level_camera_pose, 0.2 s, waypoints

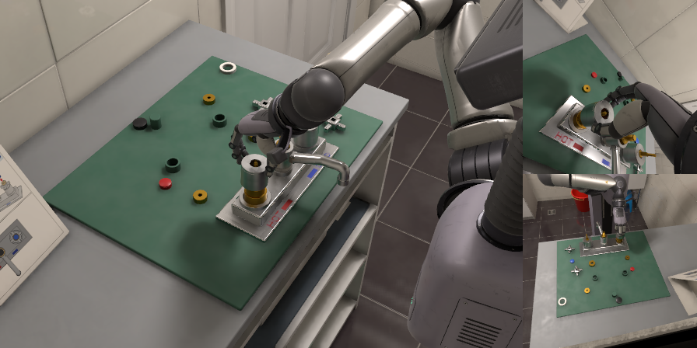R -2 690 710, 0 100 0, -78 0 63, 39, tips 13 12 105, 20 63 105, 6 63 105, -9 36 47. Camera 815, 1 71 70, 100 -1 0
R499672428500600500422500563039t500500500i500500500m500500500r500500500

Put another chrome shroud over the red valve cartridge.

R499681428500600500423500563024t501517497i499491499m500491498
